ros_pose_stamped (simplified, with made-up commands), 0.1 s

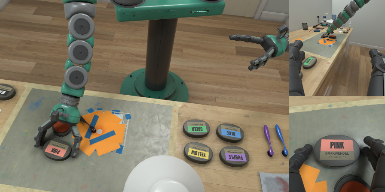R 790 -555 20, 64 -38 -67, -44 -89 8, 102, tips 0 -59 146, 12 60 147, -12 60 147. L 626 104 214, 3 -100 -7, -100 -3 -1, 126, tips 0 75 145, 12 -74 147, -12 -74 147. Camera 1203 -379 747, -62 15 -77, 19 98 5
right_pose: {position: {x: 0.7896, y: -0.5547, z: 0.0200}, orientation: {x: 0.894, y: -0.193, z: 0.385, w: 0.127}}
right_gripper: {position: 0.1021}
right_thumb: {thumb_x: 0.0000, thumb_y: -0.0588, thumb_z: 0.1461}
right_index: {index_x: 0.0115, index_y: 0.0604, index_z: 0.1474}
right_middle: {middle_x: -0.0115, middle_y: 0.0604, middle_z: 0.1474}
left_pose: {position: {x: 0.6257, y: 0.1041, z: 0.2139}, orientation: {x: 0.522, y: -0.512, z: 0.492, w: 0.472}}
left_gripper: {position: 0.1261}
left_thumb: {thumb_x: 0.0000, thumb_y: 0.0752, thumb_z: 0.1454}
left_index: {index_x: 0.0115, index_y: -0.0741, index_z: 0.1465}
left_middle: {middle_x: -0.0115, middle_y: -0.0741, middle_z: 0.1465}

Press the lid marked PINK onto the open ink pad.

right_pose: {position: {x: 0.7903, y: -0.5537, z: 0.0198}, orientation: {x: 0.894, y: -0.191, z: 0.385, w: 0.129}}
right_gripper: {position: 0.1116}
right_thumb: {thumb_x: 0.0000, thumb_y: -0.0668, thumb_z: 0.1451}
right_index: {index_x: 0.0115, index_y: 0.0628, index_z: 0.1467}
right_middle: {middle_x: -0.0115, middle_y: 0.0628, middle_z: 0.1467}
left_pose: {position: {x: 0.6257, y: 0.1045, z: 0.2139}, orientation: {x: 0.522, y: -0.512, z: 0.492, w: 0.472}}
